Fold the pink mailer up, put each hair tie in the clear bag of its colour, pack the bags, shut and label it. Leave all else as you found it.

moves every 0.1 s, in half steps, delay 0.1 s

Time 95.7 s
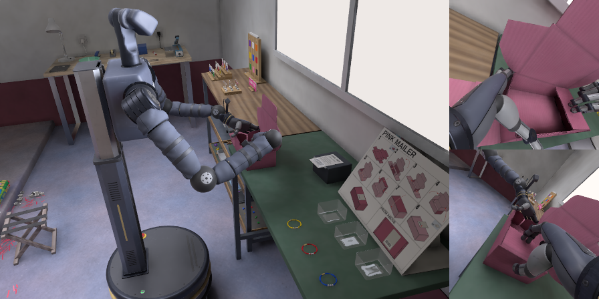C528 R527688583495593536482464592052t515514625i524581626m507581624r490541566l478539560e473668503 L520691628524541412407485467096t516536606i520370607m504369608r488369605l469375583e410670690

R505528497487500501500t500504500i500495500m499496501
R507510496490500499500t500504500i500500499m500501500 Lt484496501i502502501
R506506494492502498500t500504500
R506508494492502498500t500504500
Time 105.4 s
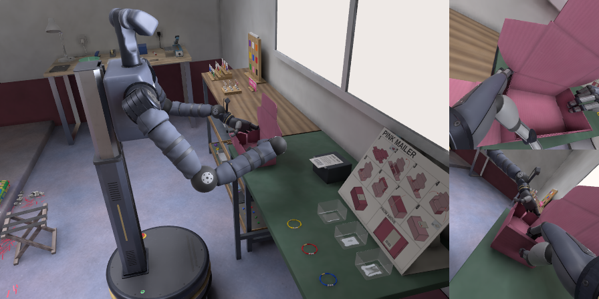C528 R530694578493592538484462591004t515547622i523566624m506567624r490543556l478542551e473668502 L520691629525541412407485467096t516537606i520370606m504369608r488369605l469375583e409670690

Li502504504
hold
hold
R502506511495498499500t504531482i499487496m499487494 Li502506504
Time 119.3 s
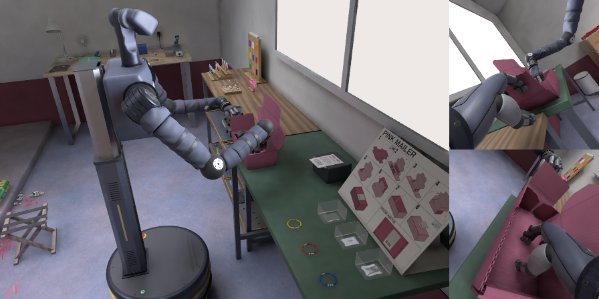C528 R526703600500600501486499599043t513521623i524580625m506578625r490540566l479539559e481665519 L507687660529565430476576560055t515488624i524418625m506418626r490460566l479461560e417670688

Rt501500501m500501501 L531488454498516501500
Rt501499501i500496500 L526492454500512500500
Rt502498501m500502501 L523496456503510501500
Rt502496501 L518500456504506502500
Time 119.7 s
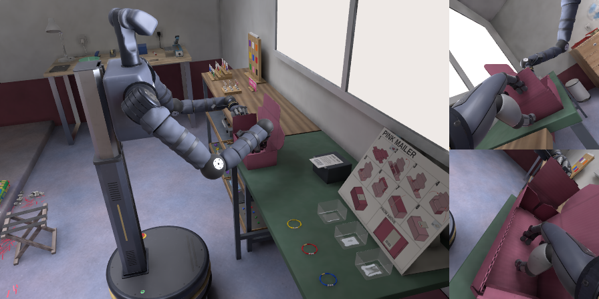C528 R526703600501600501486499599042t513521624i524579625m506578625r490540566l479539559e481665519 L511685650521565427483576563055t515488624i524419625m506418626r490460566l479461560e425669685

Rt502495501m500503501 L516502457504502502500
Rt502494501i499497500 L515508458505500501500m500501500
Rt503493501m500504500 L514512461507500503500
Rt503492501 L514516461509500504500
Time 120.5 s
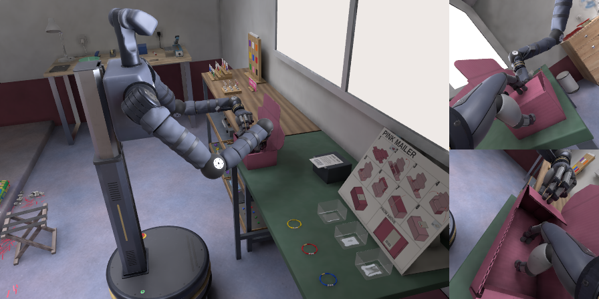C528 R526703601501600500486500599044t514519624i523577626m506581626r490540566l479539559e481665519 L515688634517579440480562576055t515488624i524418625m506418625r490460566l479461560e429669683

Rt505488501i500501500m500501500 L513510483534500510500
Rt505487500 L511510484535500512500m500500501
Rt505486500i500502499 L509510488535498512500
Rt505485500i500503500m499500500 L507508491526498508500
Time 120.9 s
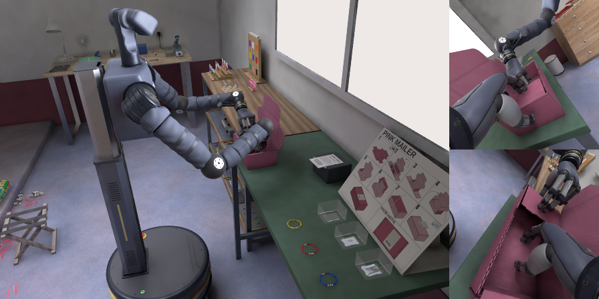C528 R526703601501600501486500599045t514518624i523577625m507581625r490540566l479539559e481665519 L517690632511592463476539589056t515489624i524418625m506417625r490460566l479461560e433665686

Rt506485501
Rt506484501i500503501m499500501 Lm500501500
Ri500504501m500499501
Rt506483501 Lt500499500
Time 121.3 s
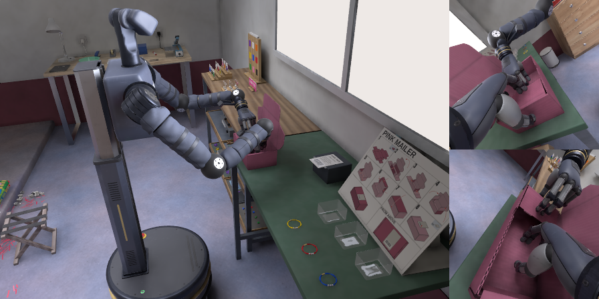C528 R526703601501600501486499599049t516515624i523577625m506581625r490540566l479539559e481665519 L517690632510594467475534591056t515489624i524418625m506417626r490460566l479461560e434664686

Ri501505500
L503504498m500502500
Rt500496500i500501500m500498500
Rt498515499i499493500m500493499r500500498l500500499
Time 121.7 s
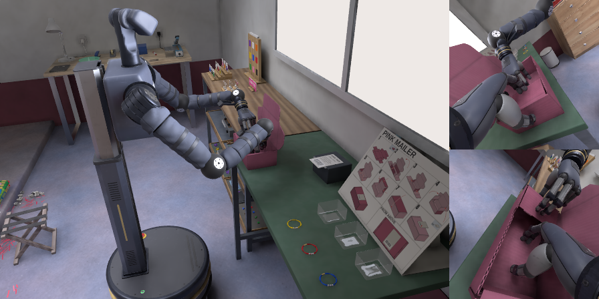C528 R526703601501600501486499599059t519506625i524580625m506581625r490540566l479539559e481665519 L517690632510594467475534591056t515489624i524418625m506417626r490460566l479461560e434664686

Rt499533495i499485498m500486497r500500497l500500497 L503504498t500498500
Rt501548487i498477495m500479493
Rm500485495r500500497 Lt501498500
Rt501530492i499493499m500496499r500500497l501501498 Lt501499500i500505500
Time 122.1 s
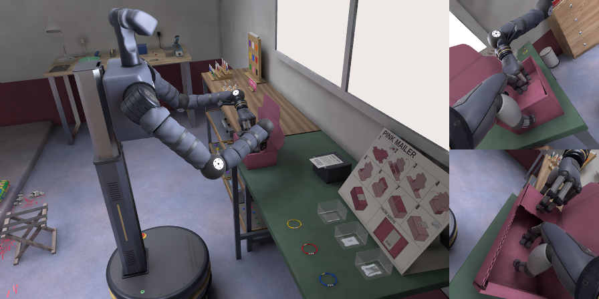C528 R526704600500600500486500599003t518542618i522560621m506562620r490540563l479540556e481666519 L517690631510594467475534591057t514490624i524418625m506418626r490460566l479461560e434664686

Rt497472507i502521505m500518506r500500502l501499503 L504506502504500502500
Rt497467509i502527506r500500502l500499503 L502506503507500503500i500505500
Rt498471506i503532505m500521505l500499504 L504504502t500494500i500501500m500503499
Rt498474503i503529502m500516503r500500502 Lt500491500i500501500m500504499r500500499l500500499
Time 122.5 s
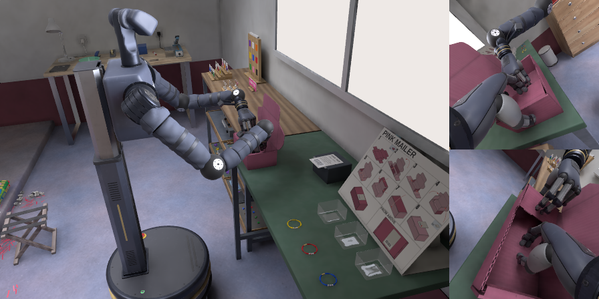C528 R526703600500600502486498599029t517529622i523572624m506575624r490540564l479539559e481666518 L516691632509595470475531592054t515489624i523422625m506419625r490460566l479461560e434664686

R504504502500500500500t498476502i502525501m501512502 Li500502500r500500498l500500498
Rt497477502m501509502 Li500504500m500504500
Rt498483500i499497500 Lt500494499i500505499m500504499
Ri499486500m500499500 Lt500495499i500506499m500505499r500499499
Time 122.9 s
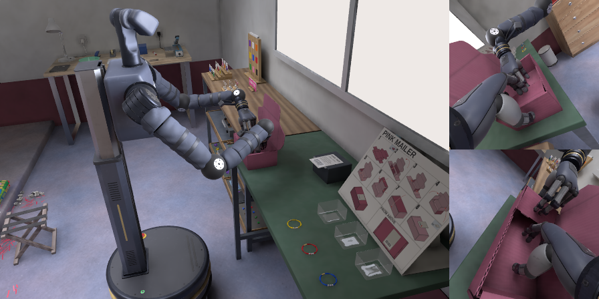C528 R527703601501600502486498599069t515505624i525592625m507587626r490540566l479539560e481666519 L517691632509595470475531592045t515484624i524424625m506422625r490460564l479461558e434664686

Ri499485500 Lt500494499
Rt499500500m500496500 Lm500504500
R501506497498500501500t500504501m500496500 Lt500494499
R500510496t500506501i500498500m500495500 Lm500504500
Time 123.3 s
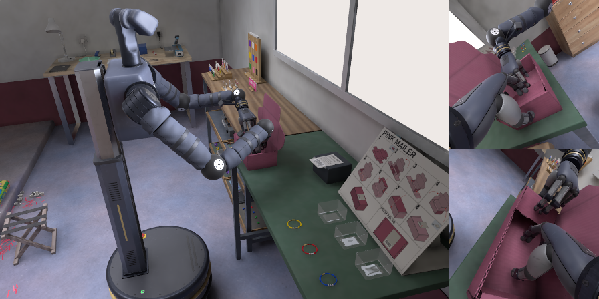C528 R527703601501600502486498599065t514502624i524580625m507585626r490540566l479539560e481666519 L517691632509595470475531592042t515482624i524426625m506424625r490459563l479461558e434664686

R499526491497500502500t500509500m500494499 L501502502504500502500i499503500l500499499
R497536488495500503500t501511500m500494499 L500504504507502503500
R497538488495500503500t501513500m499494499 L501506506507502503500t500495500i500503500m500504500
Rt502514500m500494500 L504510507507500503500i500504500m500505500
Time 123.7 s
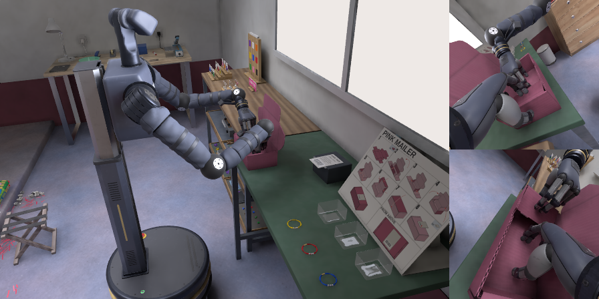C528 R527703600501600501487499599061t513505624i524581625m506580625r490540566l479539560e481665519 L516691633507596473476528593038t515479623i523427625m506425625r490459563l478460557e435663687

Rt502515500 L507510508508500502500t500497500m500505499
Rt502516500 L505510509508500502500t500497500i500505500m500505499
Rt503517500i500496500 L505508509507500503500t500497500i500506499m499505499
Rt503519500i500495501 L505508509507500503500t500496499i500504499
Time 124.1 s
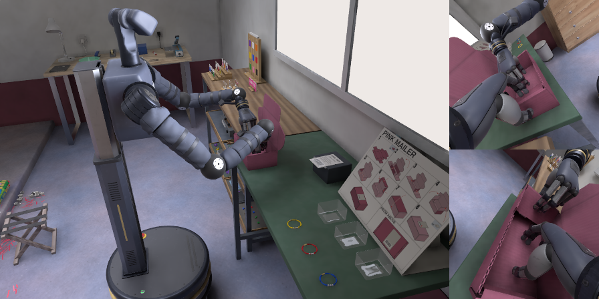C528 R527703599500600501487499599059t513507624i524583625m506578625r490540566l479539560e481665519 L517692634506597478475523594032t515475624i524428625m507427625r490459563l478460557e436662687

Rt503520500i500494501 L507510508508500502500
Rt504521499i500493500 L507510508508498502500t500498500
Rt504519499i500492500m500501501 L507508508507498503500
Rm500503500 L507508508507500503500
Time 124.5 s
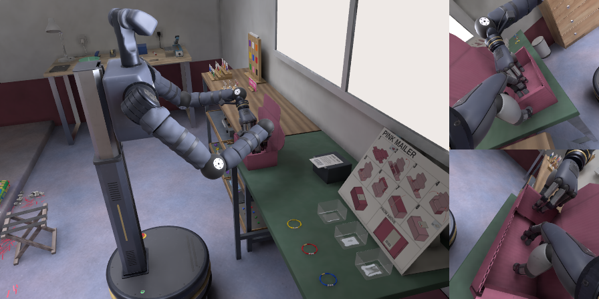C528 R527703599500600500487500599048t515516624i524583626m507577625r490540566l479539560e481665519 L517694635504599484475517595028t515472623i524430625m506429625r490459563l478460557e437661687

Ri500491499 L509508507508500502500t500498500i499504500m500504500
Ri500490499 L508508505508500502500i499505500
Rt502508499 L507508503507500503500
Rt502505500 Lt500496499i500505499m500504499r500500499
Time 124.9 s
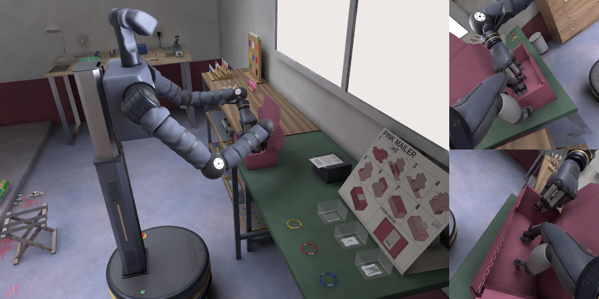C528 R527703600500600500487500599040t516523624i524578625m506579625r490540566l479539560e481665519 L517694635503599489475512596024t516471623i523432625m506431625r490459563l478460557e439660687

R497538495t501502500m500501501 Lt500495499i500506499m500505499
R505504501500500500500t500499500 L505504501t500494499m500505499
Rt500496501i499498501 Lt500495499i499506499m500505499l501500499
Rt499493501i500501501 Lt500494499i499506499m500505499r500500499
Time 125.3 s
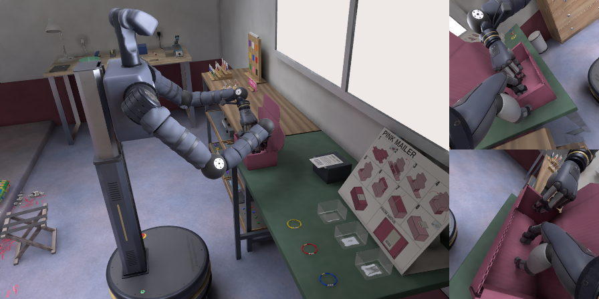C528 R527703600500600500486500599037t517523624i523573625m507578625r490540566l479539560e482665519 L518695636503599489474511596017t516467623i524436625m506435624r490459562l479460556e439660687

R499504498t498491501i500505501 Lt501492498i499506499m500505499
Rt498491500i500506500 Lt501490497i499507498m500506498
Rt498491500i500506500m500501500 Lt501488496i499507498m500507498
Rt499492500i500505500 Lt501487496i499508498r499500499l500500499
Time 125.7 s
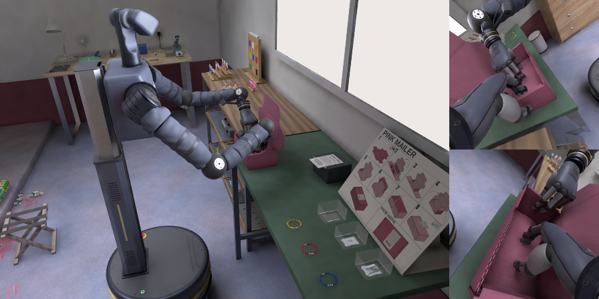C528 R527703600500600501486499599047t515516624i523578625m506579625r490540566l479539560e481665519 L518695636503599489474511596015t515467623i523437625m506436624r491459562l479460556e439660687

R498514497498500501500t499494500i500504500m500502500 Lt501486496i499508498m499508498
R496530493 L501504502503500501500t502485495i499509498m499508497
R493536492 L502506503505500501500t502483494i499510497m499509496r500499499
Rt500497501m500501501 L504508502507500503500
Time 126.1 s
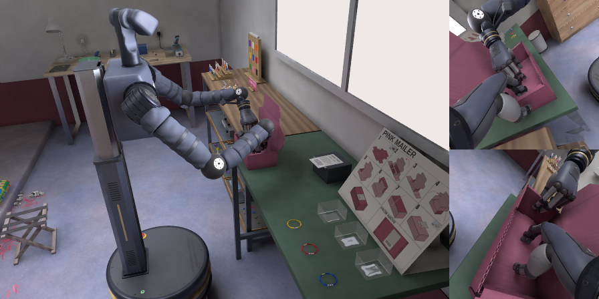C528 R527703600501600501487499599051t514513624i523579625m506580625r490540566l479539560e481665519 L517694636503600491474510596015t515466623i524437625m506436625r490459561l479460555e439660687

Ri501503500 Lt502481493i498511497m500510496l500500499
Ri502503500
Rt501497501 L504508502503500501500t503479492i498512496m500511496r500500499
R498536492t502497501 Lt503478491
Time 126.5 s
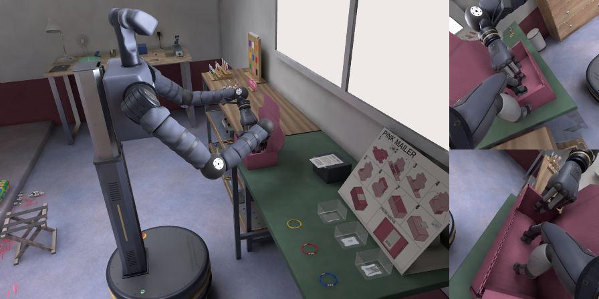C528 R527703600501600500487500599051t514513624i524580625m506580625r490540566l479539560e481665519 L517695636502600493474508596014t515466623i523437625m506437624r490458560l478460554e440659687

Rt502498501i501502501
L503506505497500499500t503476490i498513496m499512496r500500499l501499499
Rt503498501 L504506507490500499500t503475489i498514495m499512495
Ri500501501 L504504507487500498500
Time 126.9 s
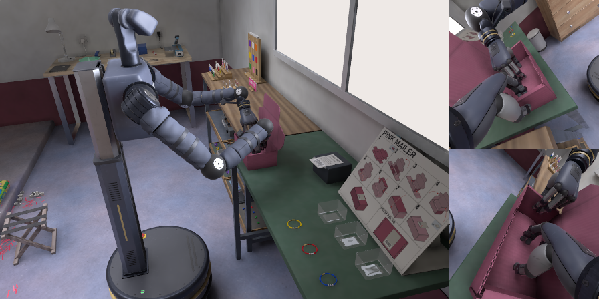C528 R527703600501600501487500599051t514514624i524580625m506580625r490540566l479539560e481665519 L517694636503599488475512596014t515466623i523437625m506437625r490458559l479459553e439660687

Rm501500501 L502504508486500497500t504474489i498515495m499514494r500499499
Rt503498501 L502502508486500497500t504473488i498516494
Ri500501500 L504500507486498497500t504473488i498517494m500515493l500500499
Rt503499501 L504500507486498497500t504472487m500516492r500500499
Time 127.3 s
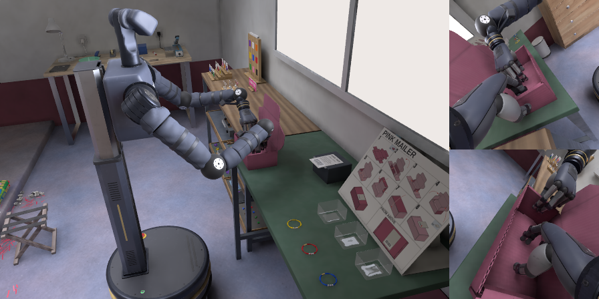C528 R527703600501600501487499599051t514514625i524580626m506579626r490540566l479539560e481665519 L517694636506597478475523594013t515464623i524437625m506436625r490458558l479459553e436662687

L503498505486500497500i497518493m500517492
Rt504499501 L501498506486500497500t504471486i496519492m499518491
Rm500501500 L501496506485500495500
Ri499500500 L503494505484500496500t504471485i497520492m498519491r500499499l500499499
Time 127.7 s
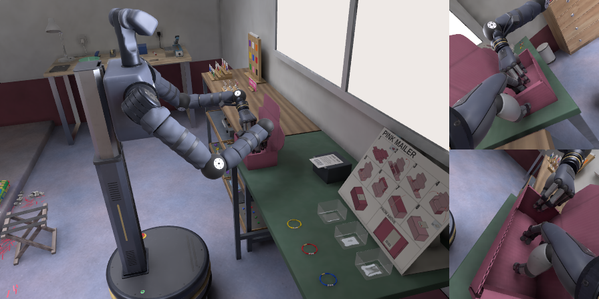C528 R527703600501600500486500599051t514514625i524580626m507579626r490540566l479539560e481665519 L517695637508595470475531592009t515462622i523438625m508438625r490458558l479459552e434664687

L503494505484500496500t505469484i497521492m497520490
L505492504488500496500t505468483
Rt504500500i499500500 Lt506467482i498517493
Rt505500500 Li499518492r499500499
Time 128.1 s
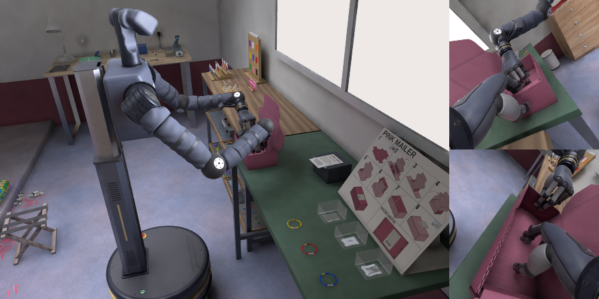C528 R527703600501600500486500599051t514514625i524580625m506579625r490540566l479539560e481665519 L517694637510592463477539589004t514461622i521443624m503442624r490457557l478458551e433665686

hold
Ri499499500 L505494501
L504498500505500501500t505473486i497514494m503514493
L508506498515500505500t504477490i498512496m503511495
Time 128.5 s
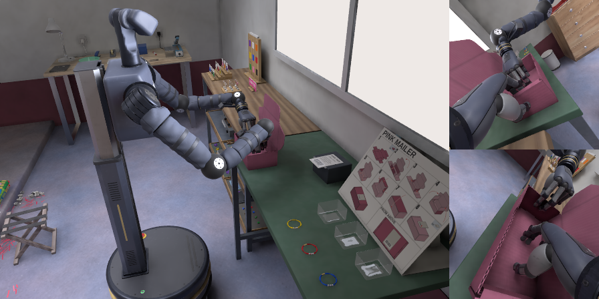C528 R527703600501600500486500599051t514513624i524580625m506579625r490540566l479539560e481665519 L517694637510593466476536590004t515461622i523443625m504442624r489457556l478458551e433665686

L510514497520502507500t503481492i498510496m502510496
Rt506501501 L510522494520502507500t502483493i499509496m500508496
L511528496517500506500t501485495i499509497m500508497
L510536497516500507500t500487495i499508497m500507497
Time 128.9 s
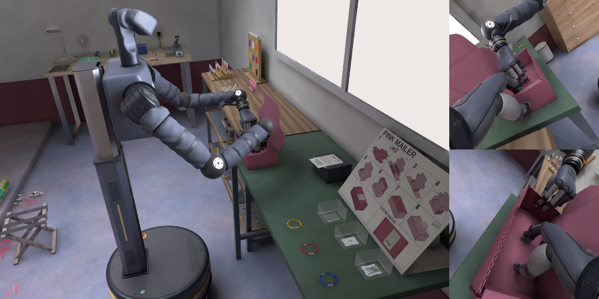C528 R527703600502600500486500599051t513513624i523580625m506579625r490540566l479539560e481665519 L518695637507597477477524594004t517461622i524442625m506442624r489457556l478458551e437662686

Rt507501501 L508542498511500507500
Rt508502501i501498501 L508548498509500507500t500488495i498507497
L508554498510500508500t499489496m500506497
Rt509502500 L506560499509500511500
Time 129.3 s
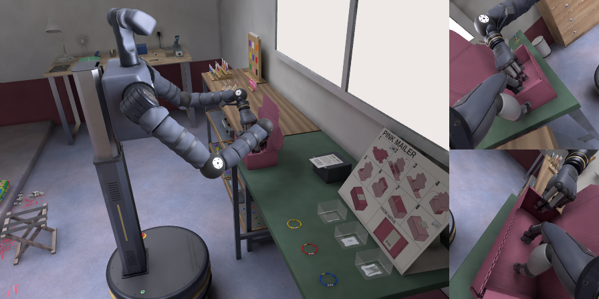C528 R527703600502600500486500599051t513514625i523580626m506580625r490540566l479539560e481665519 L518695637508598483477518596005t518462622i523443624m506442624r489457555l478458551e438661686

Ri501498500 L506562499506500510500i499506498
Rt510502500m500499500 L504562500
Ri502497500
Rt507501500 Lt499487496
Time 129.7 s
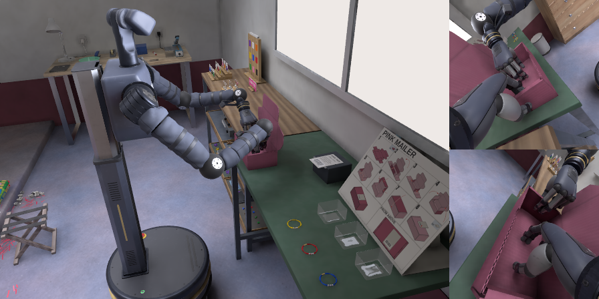C528 R526703600502600501487499599050t517515624i523579626m506580626r490540566l479539560e481665519 L519696637510598485477517596005t518463623i523444624m506443623r489457554l478458551e438661686

hold
R509534495t505501500 L503552501502502515500m499504499
R520530495 L504538500502504515500
R536528495 L507526500501508513500
R551526495t500500501 L513514499500508512500
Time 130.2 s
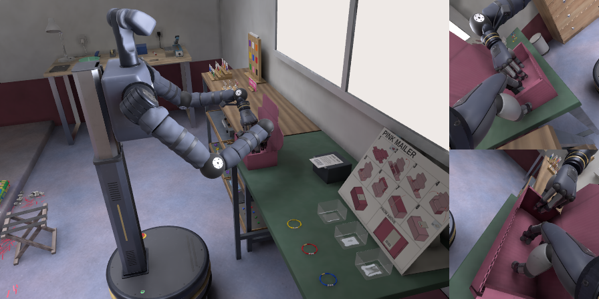C528 R528703600500600501486499599049t522515624i526579626m507579625r490540566l479539560e483664520 L519696637508599486479515597005t518463623i523444624m506443624r489457554l478458551e440661686

R558526496t496499501 L525506499501506509500
R561526496t494498501i499498499 L539502500
R560528495t492498501i498499500 L551500500500502504500
R560528495498500501500t491498501i498500500m499501500 L562502502
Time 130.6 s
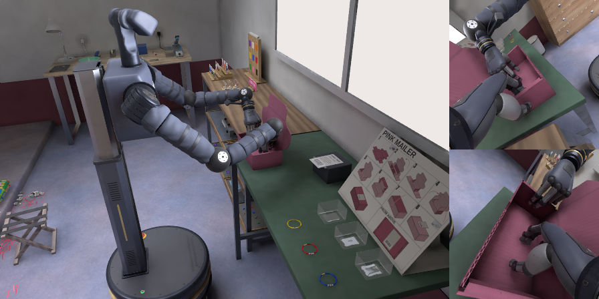C528 R539703600500600500486500599047t524515624i525577625m507579625r490540566l479539560e488659526 L525695636504599486482514597005t517463623i523442625m505443624r489457556l478458551e448658682

R558528496t489498500i499501500 L567502502i499508498m500505498
R556528497t489498500i499501500 L568502501
R555528495t489498500i500501500 L572502499
R555528495l500501500 L573504498500498500500
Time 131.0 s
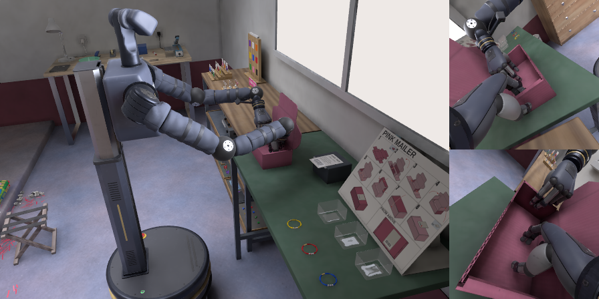C528 R550703600500600500486500599049t518515625i523578625m506579625r490540566l479539560e493651535 L538695637503599486482514597005t517464623i523444625m506443624r489457556l478458551e461650672

R541528494t491499499i500502500 L556504497
R519528496 L528502497500500500500t501485495
Rm501501501
Ri501503501
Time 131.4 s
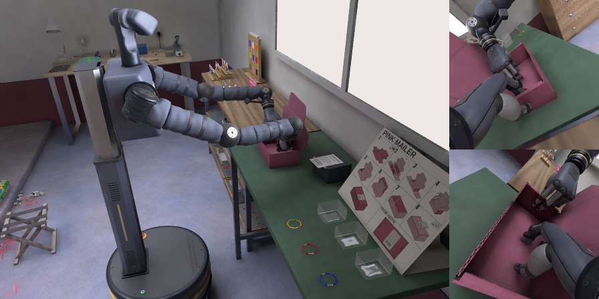C528 R557703600501600500486500599049t511514624i523577625m506579625r490540566l479540559e496645540 L547695637503599486482514597005t516464624i523444625m506443624r489457556l478458551e467644666

R499526494t500500501i501502501m501501501 Lt502485495i499505498
R499512494t504509501i501497501m501496501 Lt501493498i499502499m500502499
R499488494t505511501l500499500 Lt500501500i500499500m500499500
R500454496t505505500i501496500m500495500 Lt500502500i500498500m500498500
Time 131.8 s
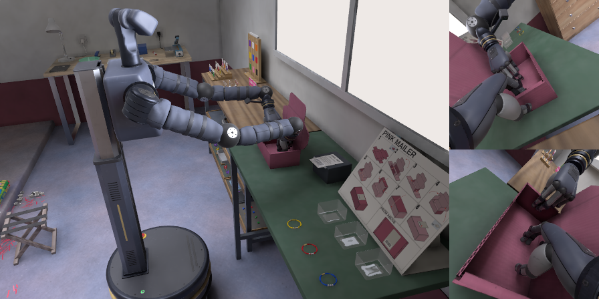C528 R557703600501600500486500599045t511517625i523576625m506577625r490540566l479540560e496646539 L547695637503599486482514597006t517464624i523444625m506443624r489457556l478458551e467644667

R500420500t502505500i500495500m500494500 Lt500503500i500498500m500497500
R497408495500504500500t501501500i500499500m500498500 Lt500504500i500497500m500496500
R493414488500508500500t502518495i499492498m500492497r500501498l500501499 Lt499509500i500490500m500491500r500501502l500501502
R491432477501518502500t500501500i500499500m500499500r500501500l500501500 L496480498503496501500i500490500r500501504
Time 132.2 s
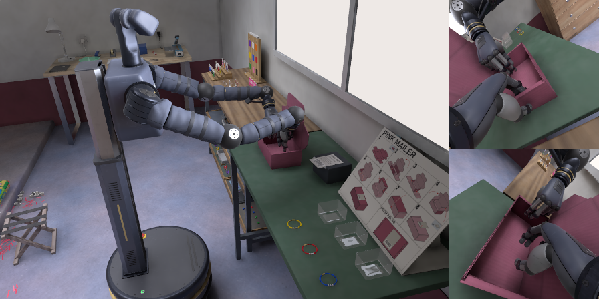C528 R556686599500600499488501599033t515523625i524572625m507572625r490540566l479539560e497644533 L547695636503599486482514597013t516468624i523441625m506439624r489457556l478458551e467644666

R487454466501528502500t501512497i499493499m500493498r500501499l500500499e492518437 L492444495505492501500m500494501r500502507l501502505
R481470457500534500500t499493502i500503501m500502501r500500501l500500501 L487428498508486502500m501497501l501501504
R478474455500538500500i500501501m500501501 L483432506508480502500r500500504l500500503
R480474456501538502500l500500501 L478450513505472504500r500500502l500500502e467504550
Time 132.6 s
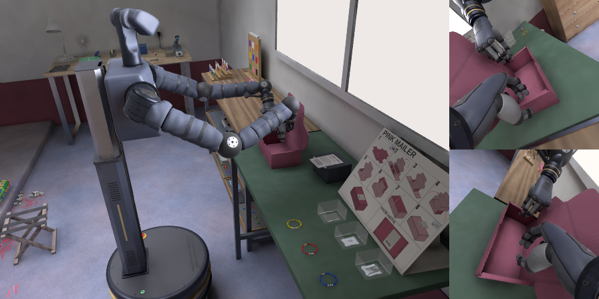C528 R553677591500600500510500600022t515530623i523568625m507567624r490540565l479539559e494649518 L545683636503600491474509596029t515475624i523431625m506432625r490459563l478460556e463645674

R482474455500538500500 L476466522502466503500r500500502
R482476455498538501500 L472476526502464503500
R479478454498538501500 L471476525504464502500r500500502l501500501
R479478450500538500500 L471476525505462504500l501500501
